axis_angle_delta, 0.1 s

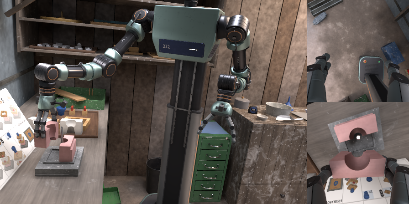R 585 -389 952, 0 0 -100, 95 32 0, 104, tips 0 -61 146, 12 60 147, -12 60 147. L 271 250 977, 30 0 -95, 0 -100 0, 126, tips 0 75 145, 12 -74 147, -12 -74 147. Base. Camera 1341 369 1377, -90 -36 -26, -39 91 10

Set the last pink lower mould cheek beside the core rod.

right position: 0.7 1.8 -2.0; rotation: -0.01 -0.06 1.00 8.3; gripper: 8.9; thumb: 0.0 2.8 0.0; index: 0.0 -2.4 0.1; middle: 0.0 -2.4 0.1
left position: -0.1 0.0 0.0; rotation: -0.04 -0.99 -0.09 0.1
base: 0.0 0.0 0.0
